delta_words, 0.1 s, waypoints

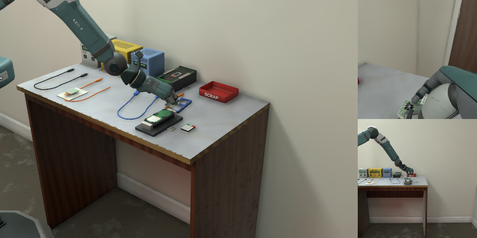R -24 654 1366, 38 78 50, 80 0 -60, 8, tips 15 30 124, 16 62 126, 7 44 66. Base. Camera 1538, 0 47 88, 100 0 0

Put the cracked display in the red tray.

R right 1 down 1 away 1 tipaway 0 close 8t500504499i500494498m500500500 B574502529
